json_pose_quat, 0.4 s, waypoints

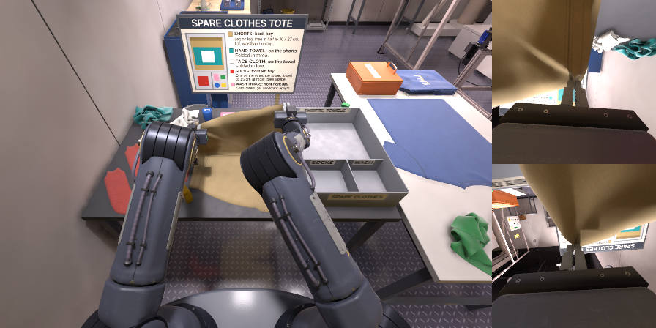R 777 -155 297, 100 0 -9, 0 100 0, 3. L 778 207 188, 95 0 -31, 0 100 0, 4. Base. Head 0 49. Camera 52 1 784, 66 0 -75, 0 -100 0
{"right": {"position": [0.777, -0.155, 0.297], "rotation": [0.676, -0.001, 0.737, 0.001], "gripper": 0.003}, "left": {"position": [0.778, 0.207, 0.188], "rotation": [0.588, 0.003, 0.809, 0.001], "gripper": 0.004}, "base": [0.000, 0.000, 0.000], "head": [0.001, 0.850]}

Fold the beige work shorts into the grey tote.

{"right": {"position": [0.783, -0.155, 0.295], "rotation": [0.676, 0.000, 0.737, 0.001]}, "left": {"position": [0.784, 0.206, 0.188], "gripper": 0.006}, "base": [-0.006, 0.000, 0.000], "head": [0.002, 0.848]}
